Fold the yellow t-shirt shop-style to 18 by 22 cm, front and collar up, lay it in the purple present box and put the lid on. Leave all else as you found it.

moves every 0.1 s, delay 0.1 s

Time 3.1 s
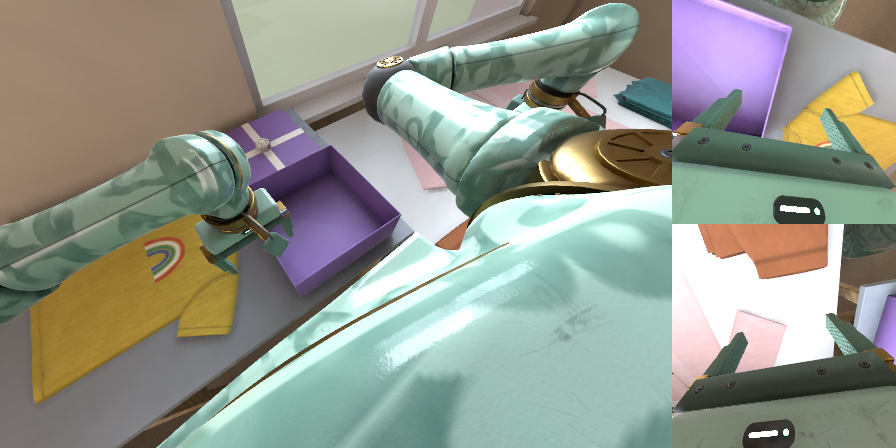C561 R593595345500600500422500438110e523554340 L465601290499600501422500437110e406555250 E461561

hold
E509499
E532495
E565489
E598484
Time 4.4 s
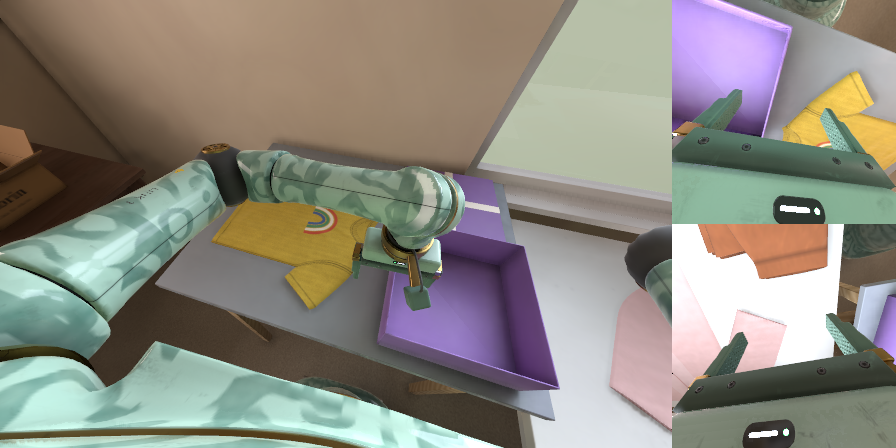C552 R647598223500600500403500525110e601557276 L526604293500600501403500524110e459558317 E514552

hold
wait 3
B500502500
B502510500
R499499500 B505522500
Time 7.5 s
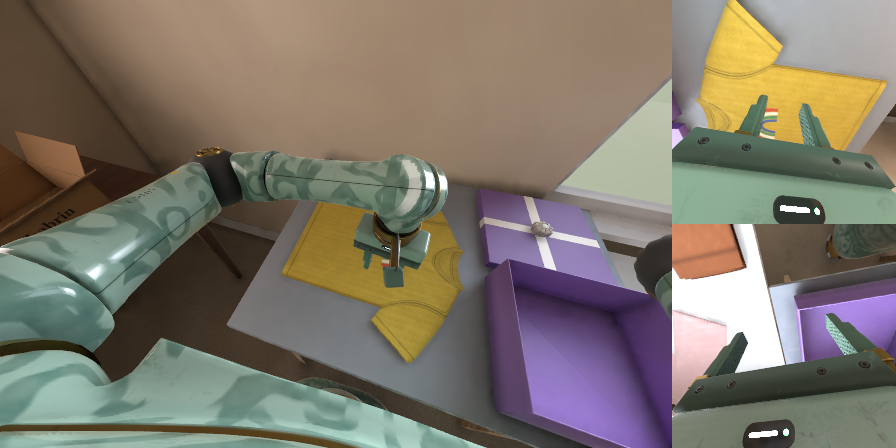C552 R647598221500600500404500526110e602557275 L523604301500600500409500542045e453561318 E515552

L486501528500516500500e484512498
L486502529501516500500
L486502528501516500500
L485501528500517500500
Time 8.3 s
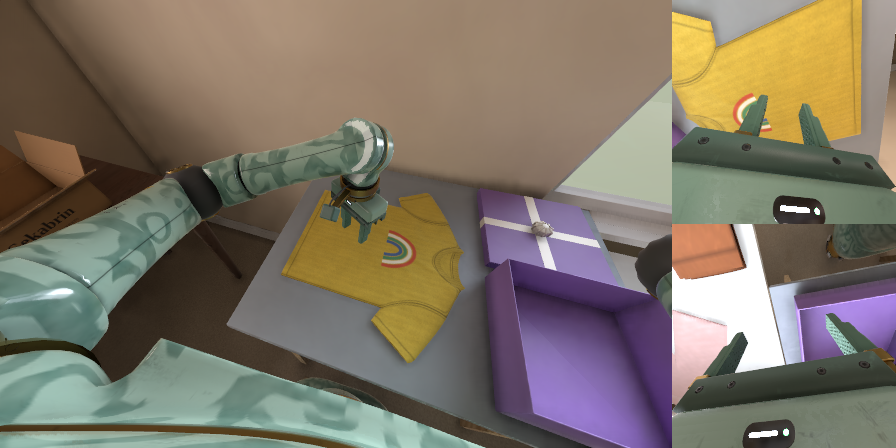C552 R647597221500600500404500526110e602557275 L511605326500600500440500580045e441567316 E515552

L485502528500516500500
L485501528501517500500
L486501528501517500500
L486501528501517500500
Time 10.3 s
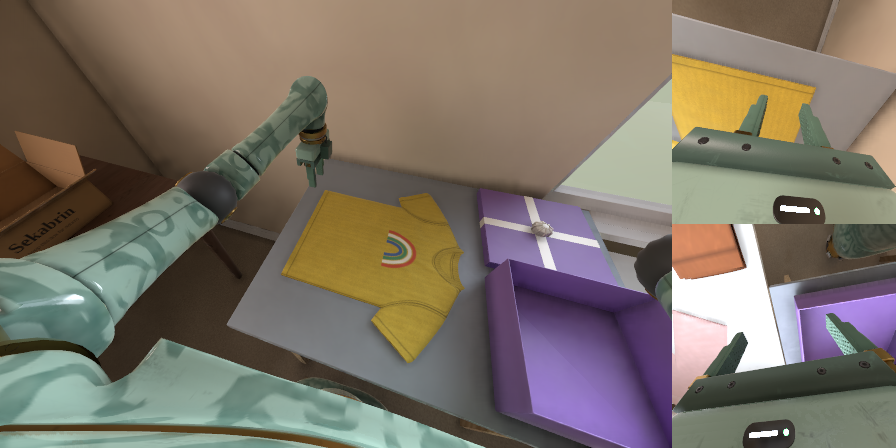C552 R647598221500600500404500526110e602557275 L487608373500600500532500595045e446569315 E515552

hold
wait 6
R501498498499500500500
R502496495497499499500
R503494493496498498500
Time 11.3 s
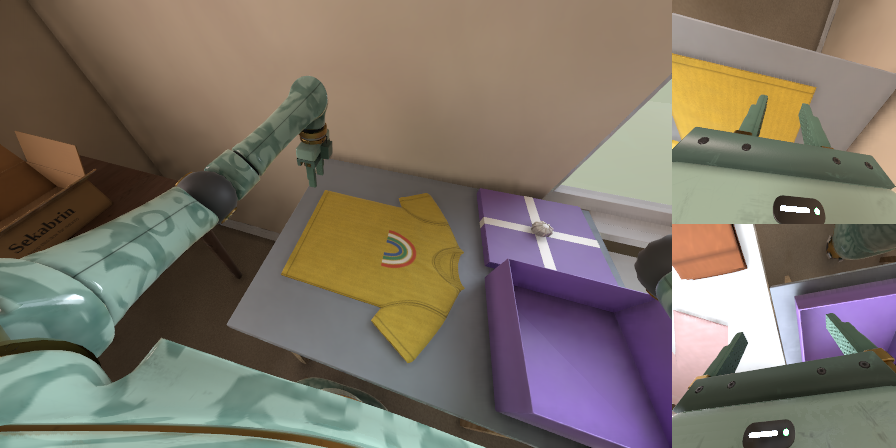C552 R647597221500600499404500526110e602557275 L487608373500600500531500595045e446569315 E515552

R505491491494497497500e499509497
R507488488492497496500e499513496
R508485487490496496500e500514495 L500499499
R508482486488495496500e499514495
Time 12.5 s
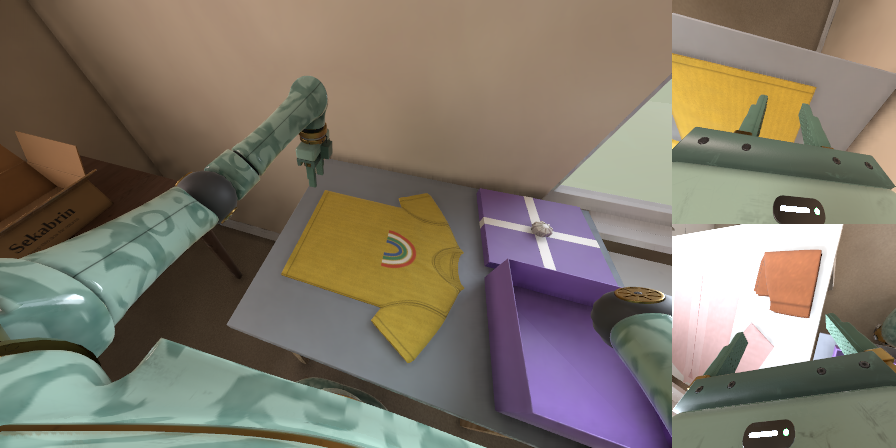C552 R658568210529577443404527487110e600577266 L487608373500600500531500595045e446569315 E515552

R505464520472486495500e494529479
R502467527470485496500e492529476
R498471535468484496500e491530473
R494478543467483496500e490530470
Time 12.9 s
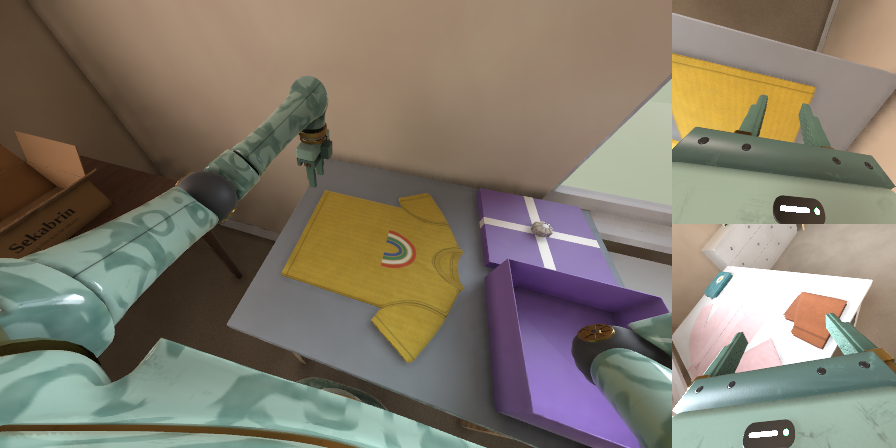C552 R660553220548544425412520456110e597589258 L487608373500600500531500595045e446569315 E515552

R489486550466482497500e490529467
R484493555462481499500e490527463
R481496561455481500500e492524459
R481496570442482499500
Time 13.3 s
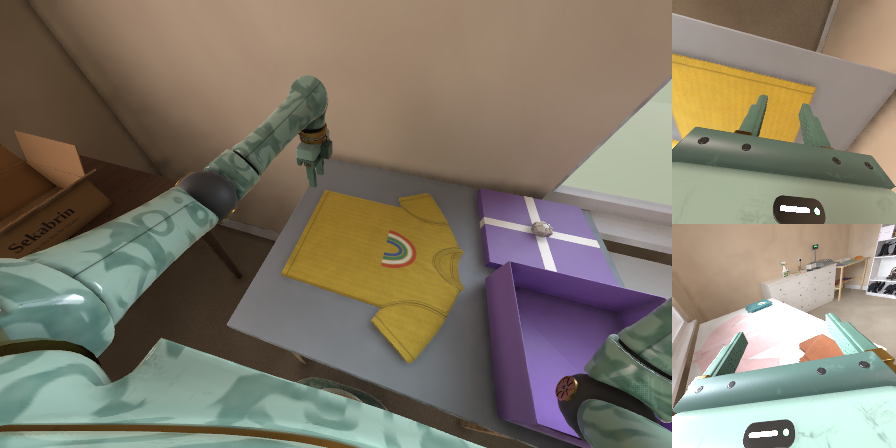C552 R654547242570501429429491430110e593601244 L487608373500600500531500595045e447569315 E515552

R481495583429484496500
R475499593425487491500e509506461 L501499500
R467503595432489486500e509501474
R461503594444488483500e508498489
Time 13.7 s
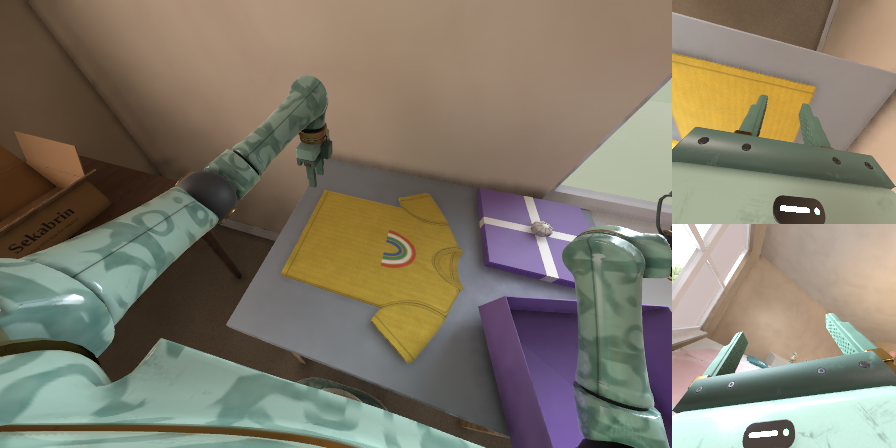C552 R644546279578442477438434458110e593607227 L487608373500600500531500595045e446569315 E515552

R457500592454487481500e507495503
R452499589460486479500e506494511
R446503586463485477500e505493515
R441511582465485475500e506493516
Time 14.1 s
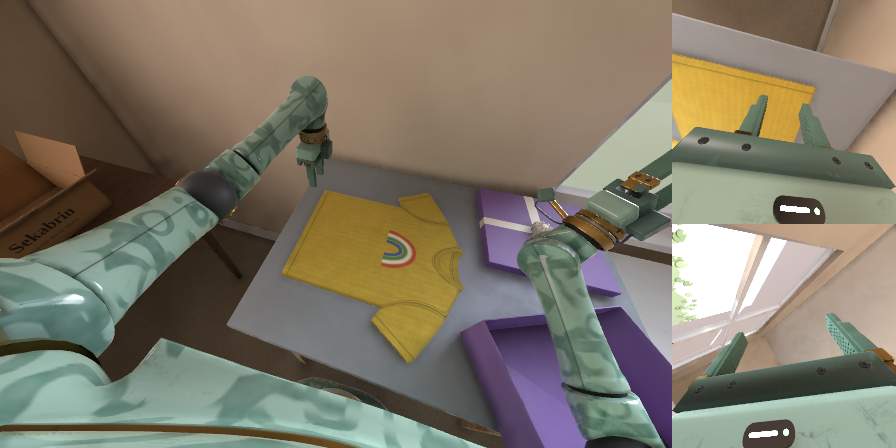C552 R624547318557425535423437490110e595606227 L487608373500600500531500595045e446569315 E515552

R437520577466484474500e506492517
R433529570467483473500e506491517
R431538561467483472500
R432546551468483471500
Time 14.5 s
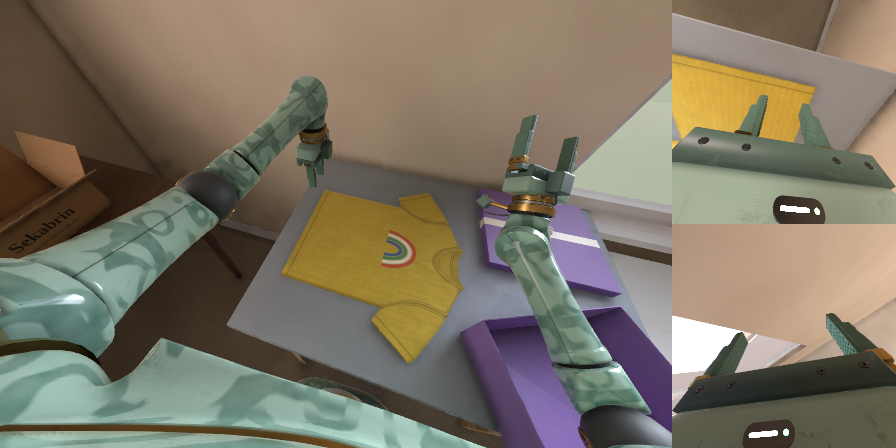C552 R596557350516439578405468494110e597603235 L487608373500600500531500595045e446569315 E515552

R435553540470482471500
R441557529471481471500
R448557520472481473500
R456552511474481476500e506486519
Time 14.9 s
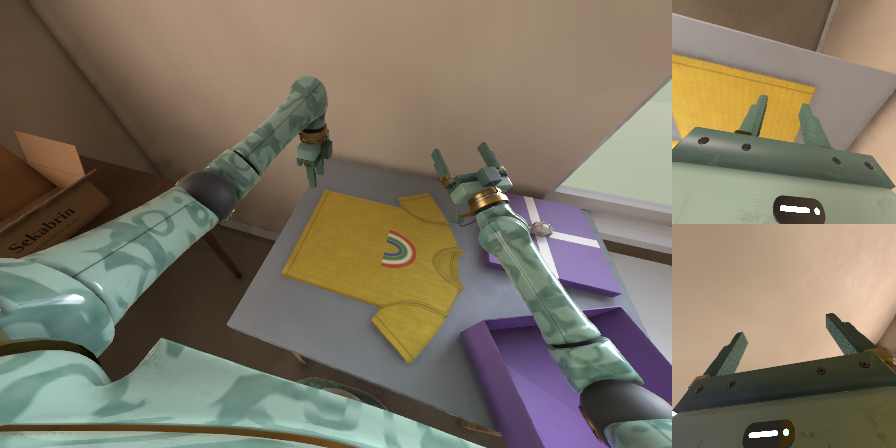C552 R569580366475479595403504475110e598599242 L487608373500600500531500595045e446569315 E515552

R464544504475481479500e507484520
R473536499475482482500e506483520
R479530494476484484500e505482520
R486527489477485485500e505481519
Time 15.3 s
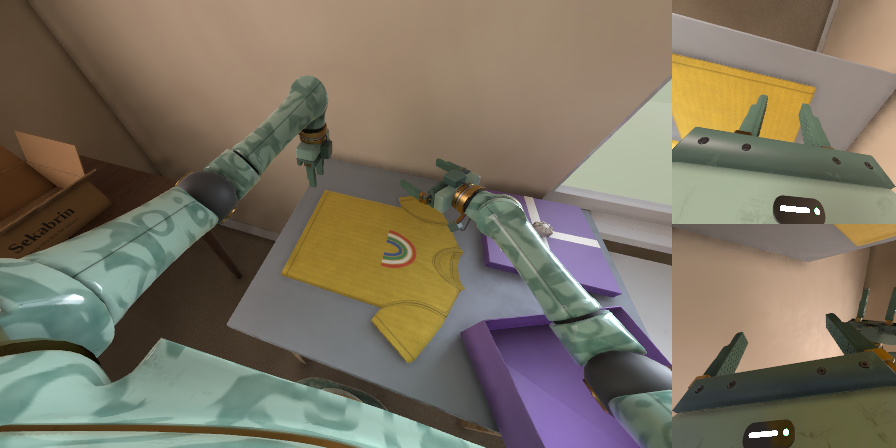C552 R554598367451524584417517446110e600593250 L487608373500600500531500595045e446569315 E515552

R493524485479486485500e504481518
R498520483480487485500e504482517
R503518481480489484500e503482516
R508515480481489484500e502482515
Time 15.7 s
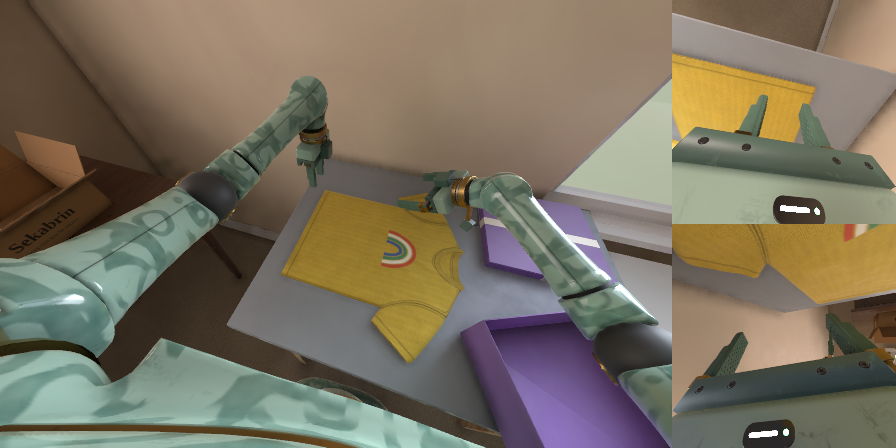C552 R551609361446559560434514426110e602585257 L487608373500600500531500595045e446569315 E515552

R512511480483490484500e502482514
R515507480485491484500e502483512
R519504481486492484500e502483511
R521501482487493485500e501484511
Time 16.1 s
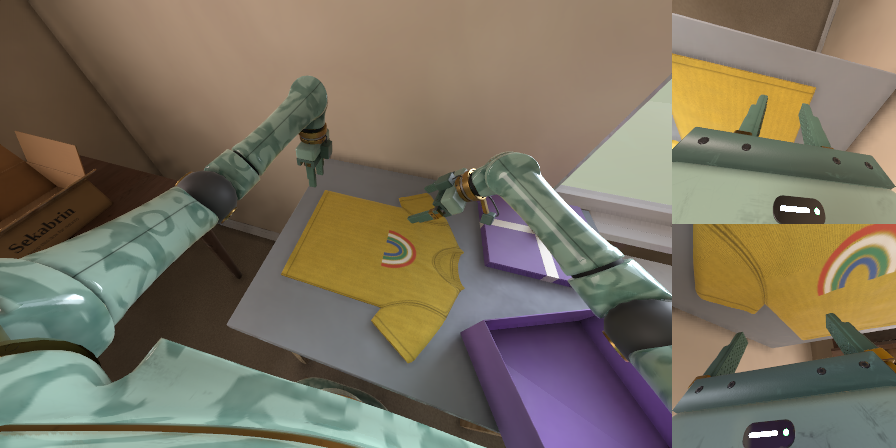C552 R557613353456582536448510415110e603578263 L487608373500600500531500595045e446569315 E515552

R522499483488493485500e501485510
R522497485489493486500e501485509
R522495487490494487500e500486508
R521494489492495487500e500488507
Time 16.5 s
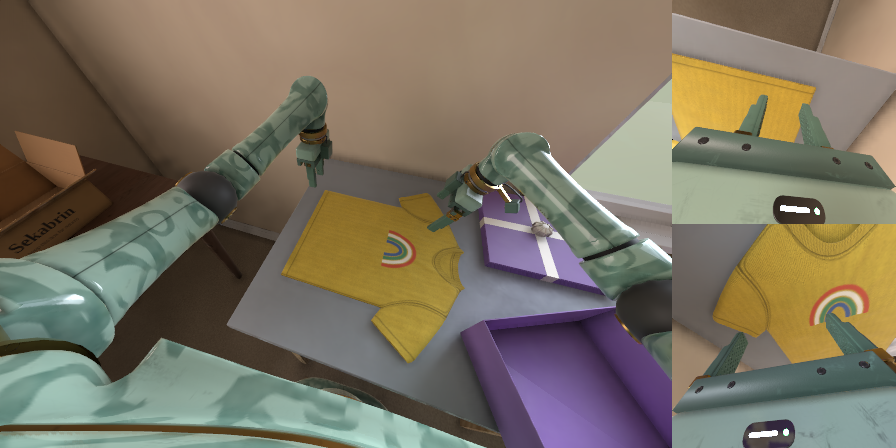C552 R567613346473595517458505409110e604572267 L487608373500600500531500595045e446569315 E515552

R520493490493496488500e500489506
R519492491493497490500e500490505
R517492492494497491500
R515493494496497492500
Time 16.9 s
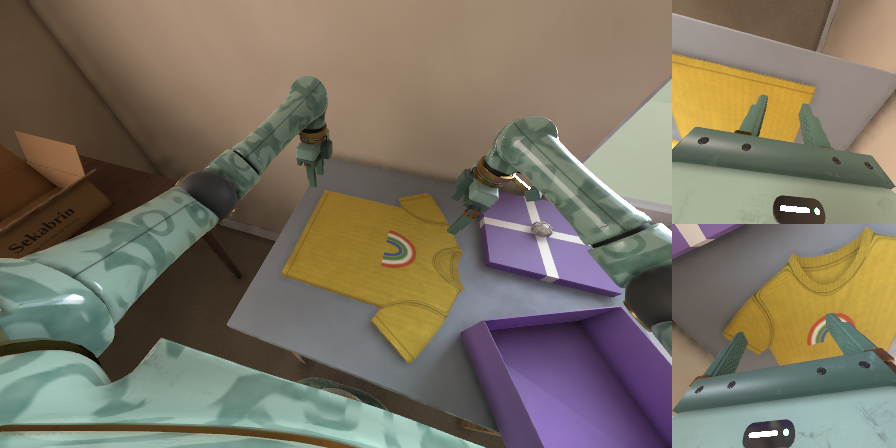C552 R576610342488599506464502407110e604567269 L487608373500600500531500595045e446569315 E515552

R513493495496497493500
R510494496497498494500
R507495497498499496500
R506496498499499497500e499500501
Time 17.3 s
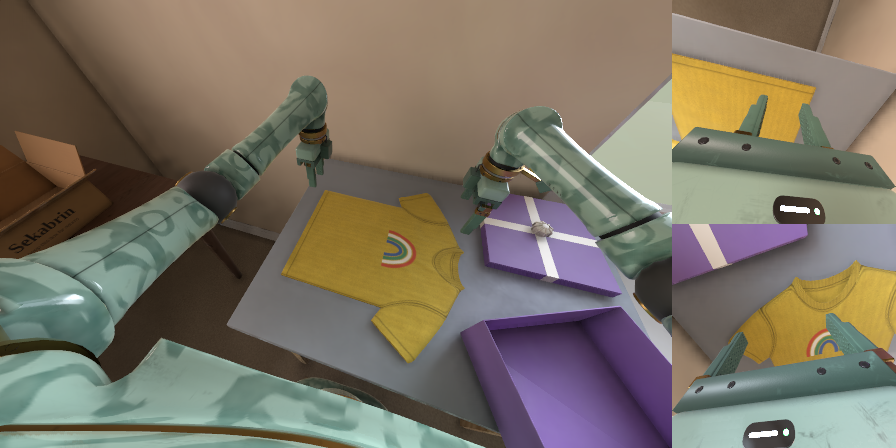C552 R581608340498600501468500405110e605563271 L487608373500600500531500595045e446569315 E515552

hold
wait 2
R500499499
hold
E490502
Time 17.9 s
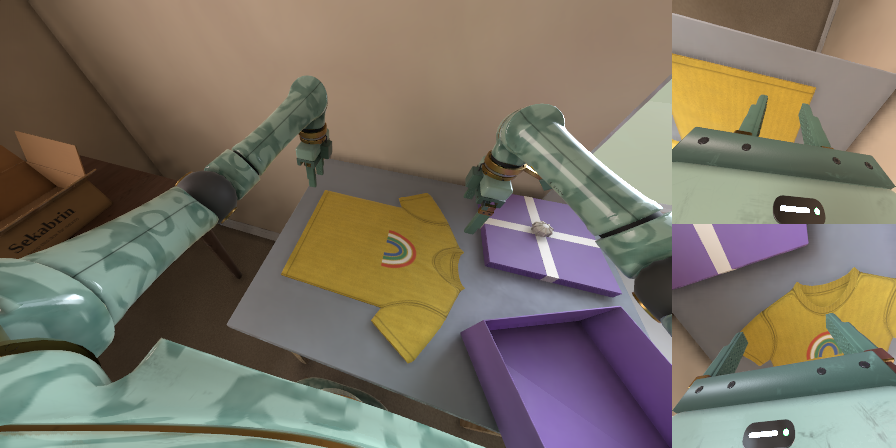C552 R582607340500600500468500405110e604563271 L487608373500600500531500595045e446569315 E515552

E465505
E432510
E402514
E386517
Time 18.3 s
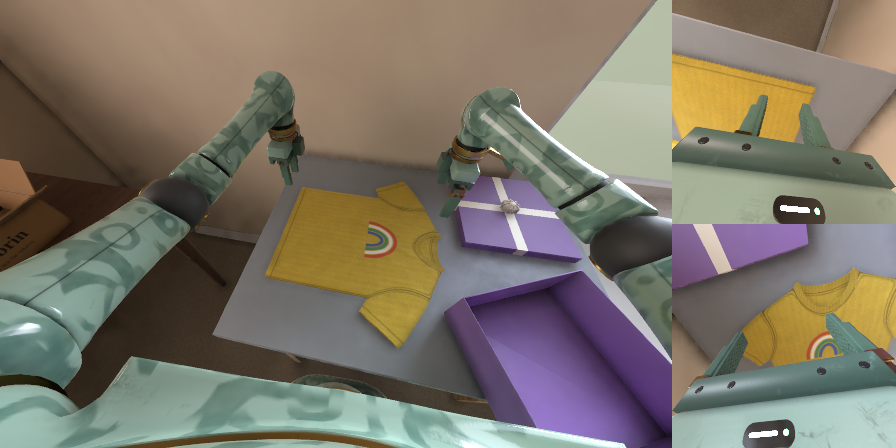C554 R562607352500600500485500401110e596562288 L462608369500600500515500599045e432569305 E505553

E387517
E406514
E440509
hold
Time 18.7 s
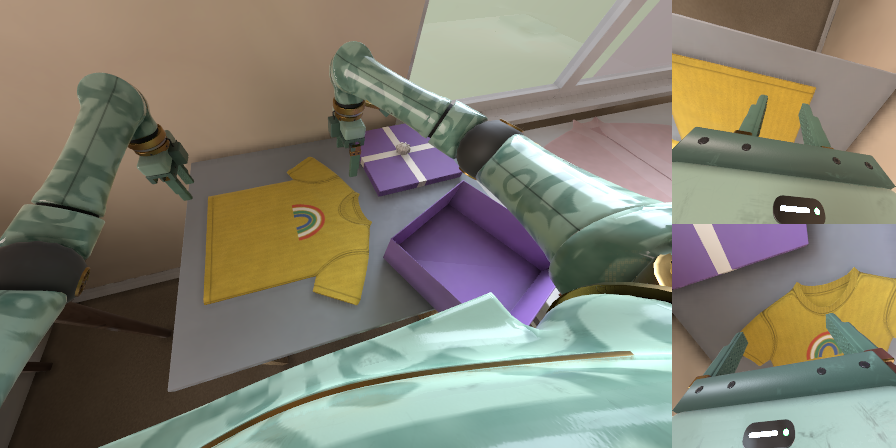C558 R501605368500600500530500405110e560561325 L404606338500600500469500595045e406567268 E479557

hold
hold
hold
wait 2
R502498498500501500500
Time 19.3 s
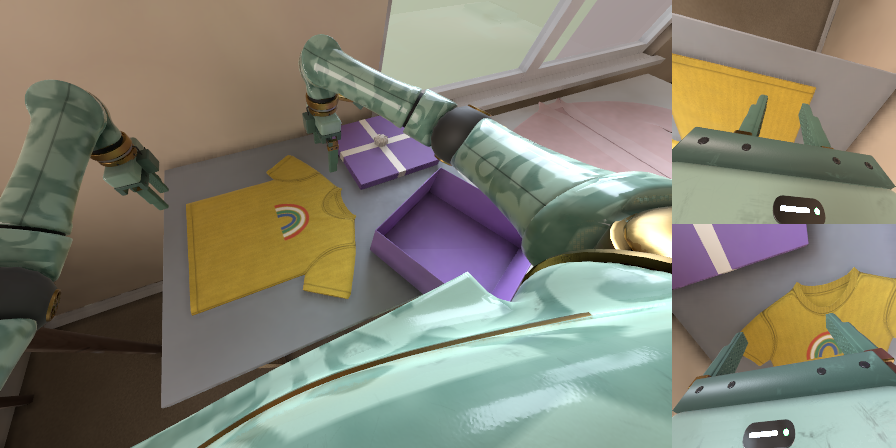C558 R492605368500600500537500407110e554561329 L397606332500600500463500593045e404567261 E475558

R505497495500503500500
R509495492500505500500
R513494489499508500500
R518491486499511499500
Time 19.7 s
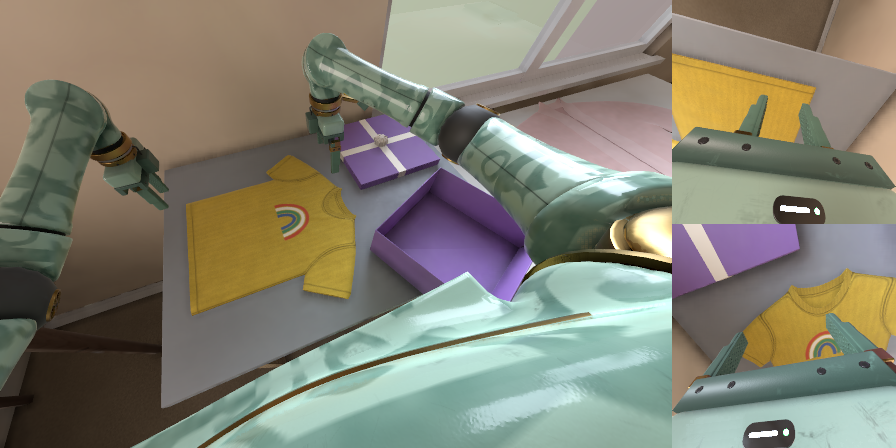C558 R495604365500600500531500405110e557561329 L397606332500600500463500593045e404567261 E475558

R521490483500513499500
R524490479500515500500
R526490477499516500500
R526492477499517500500
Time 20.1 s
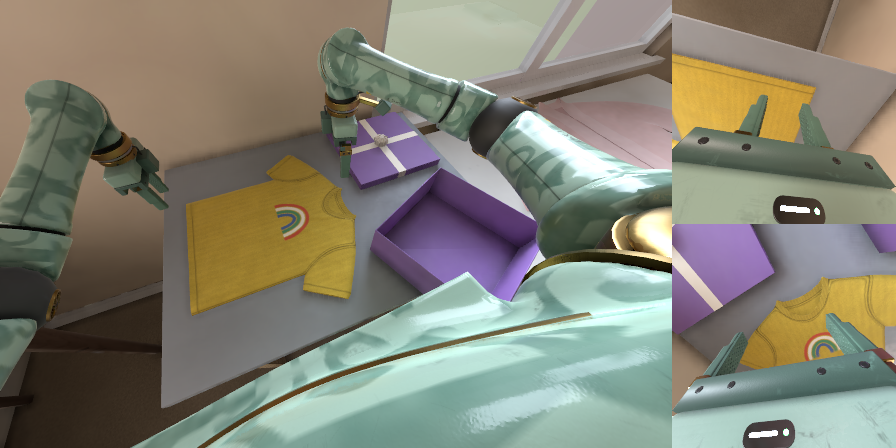C558 R504600357500600501511501401110e569558329 L397606332500600500463500593045e404567261 E475558

R526493477499517500500
R526495477499517499500
R526497477499517499500
R526499477500517500500
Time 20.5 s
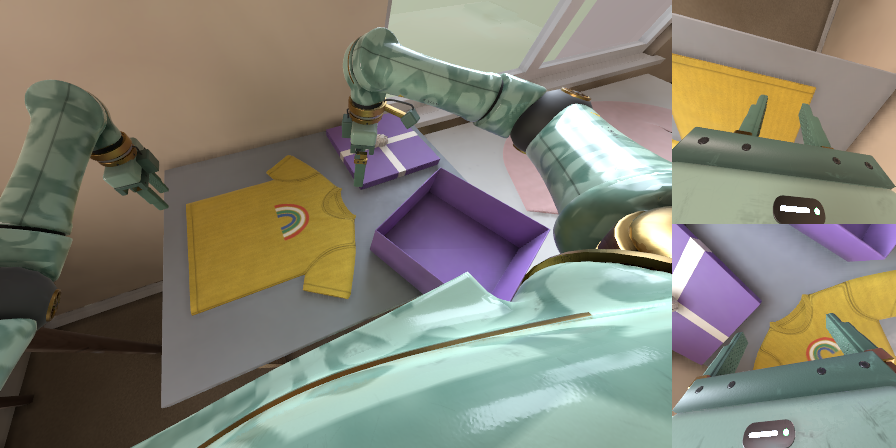C558 R516597348500600500486500401110e583553327 L397606332500600500463500593045e404567261 E475558

R526500477500517500500
R526502477499517500500
R526503477499517500500
R526503477499516500500
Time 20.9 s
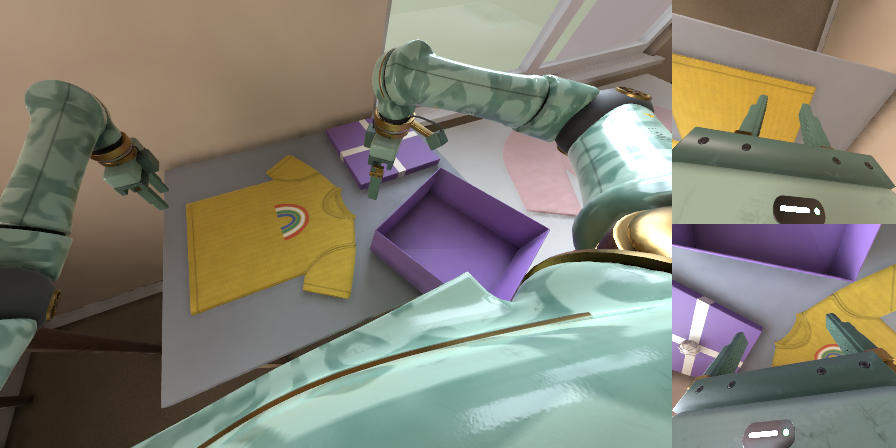C558 R527598338500600500461500408110e596550321 L397606332500600500463500593045e404567261 E475558

R526504477499516499500
R524505478500516499500
R521505480500514500500
R518505484500511500500
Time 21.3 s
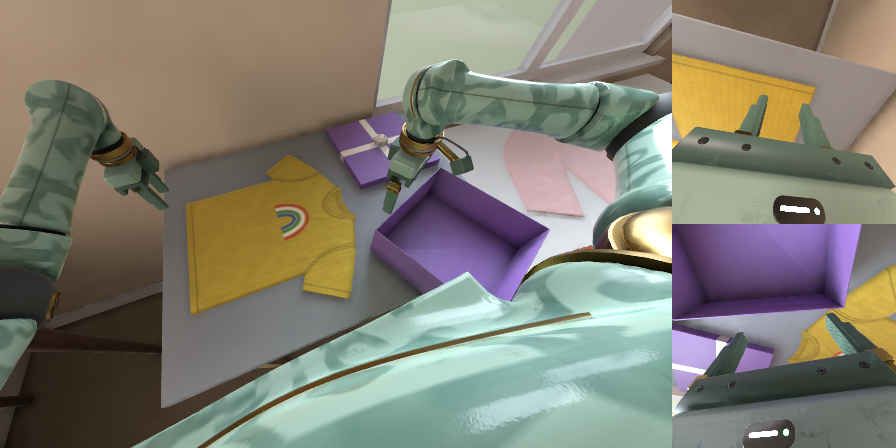C558 R538600329500600500440500420110e607547313 L397606332500600500463500593045e404567261 E475558

R514505487499509500500
R509504491499506500500
R506502494500504500500
hold
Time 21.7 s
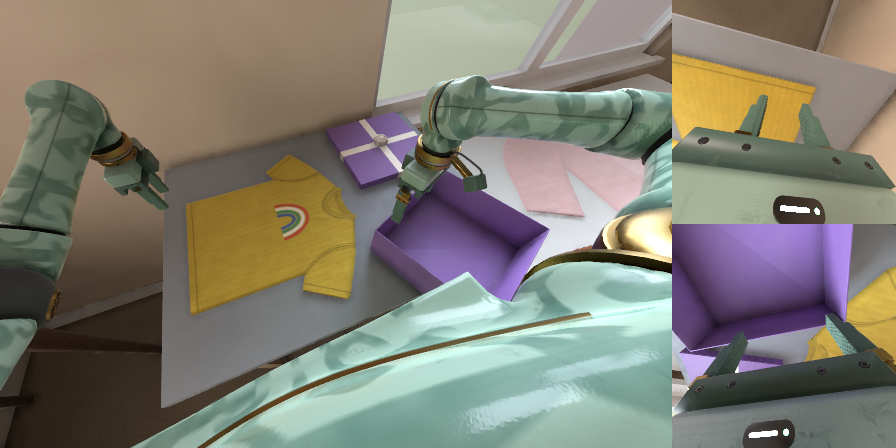C558 R543602324500600500431500428110e614545307 L397606332500600500463500593045e404567261 E475558

R501500499
hold
hold
R500502500
R500505500
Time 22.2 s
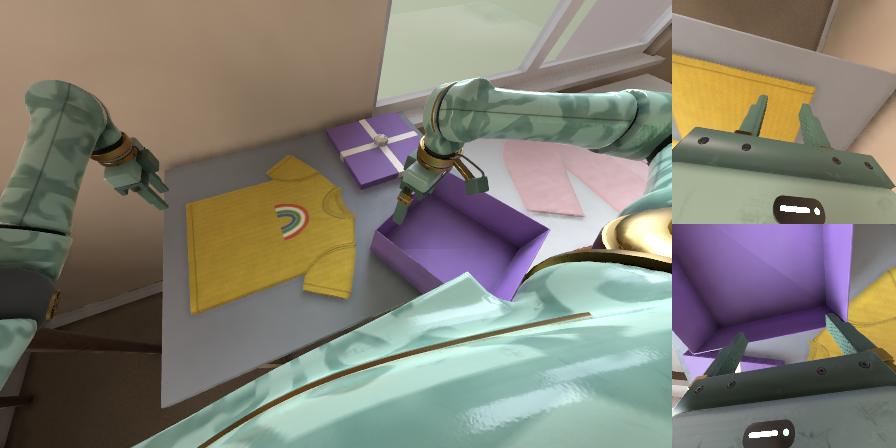C558 R544602324500600500430500429110e615545307 L397606332500600500463500593045e404567261 E475558

R500509499
R500513499
R500516500
R500517500500501500500
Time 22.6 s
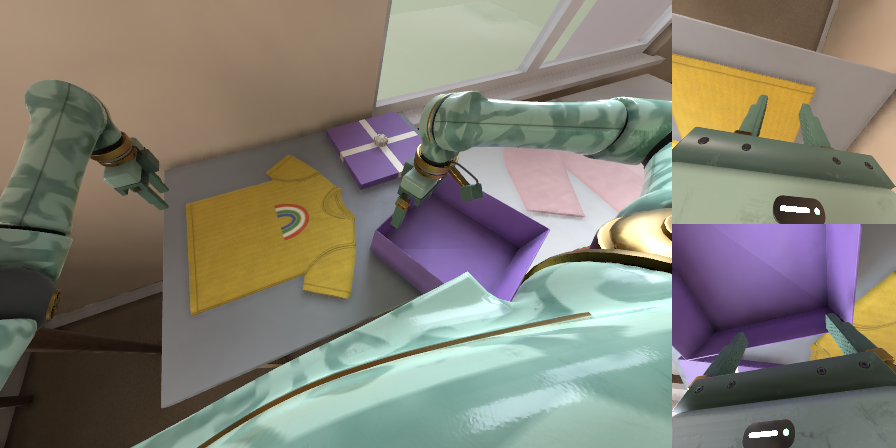C558 R543607324500600500430500428110e614546307 L397606332500600500463500593045e404567261 E475558

R500517500
R500516500
R500513500
R499511501
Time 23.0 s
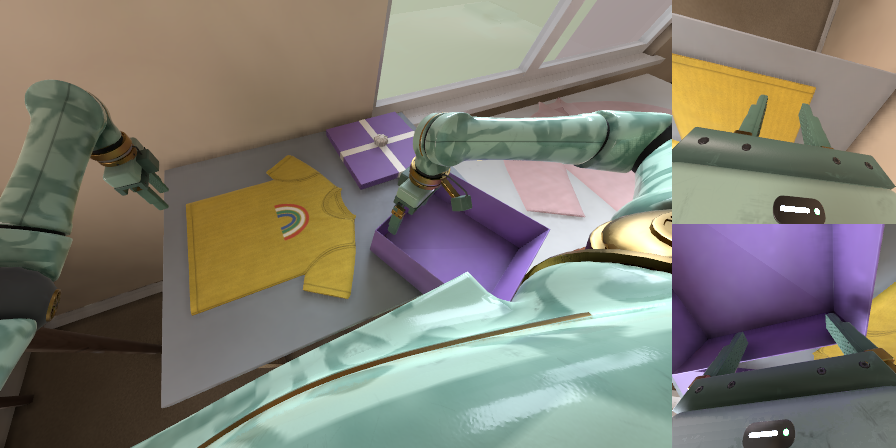C558 R543615324500600500430500429110e614549307 L397606332500600500463500593045e404567261 E475558

R495508504
R492506508
R494503512500503499500
R497501514500505500500
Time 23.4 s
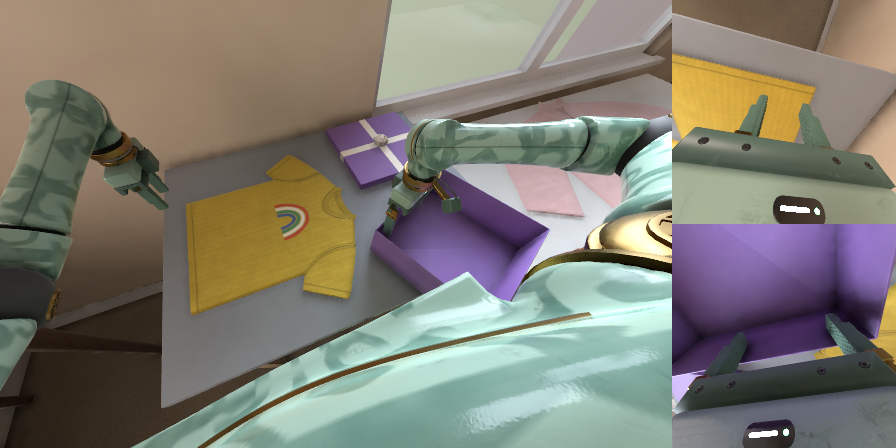C558 R541618326500600499429500429110e611551309 L397606332500600500463500593045e404567261 E475558

R499500516500506500500
R501499518501507500500
R502499518501507500500
R502499517500506500500
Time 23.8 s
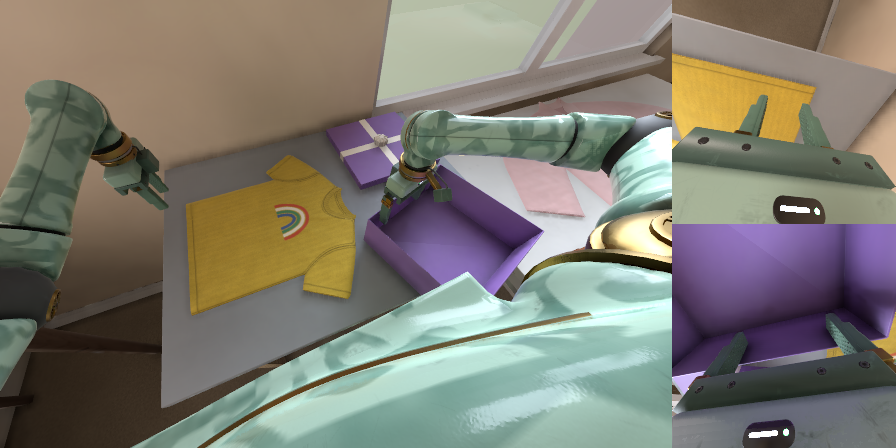C558 R541618334500600500423500437110e609552310 L397606332500600500463500593045e404567261 E475558

R502499517500506500500
R502500517501506500500
R502500517501506500500
R503500516500507500500
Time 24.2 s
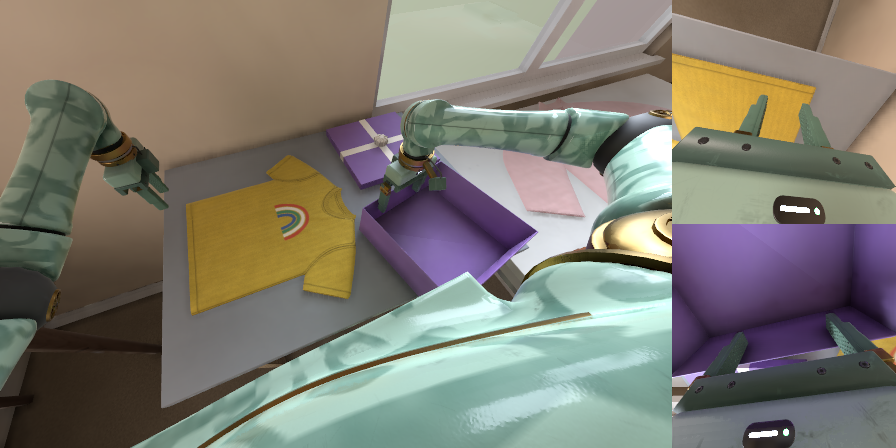C558 R542618341500600500417500444110e608553312 L397606332500600500463500593045e404567261 E475558

R503499516500507500500
R503499516500506500500
R504499517501506500500
R504500517501506500500
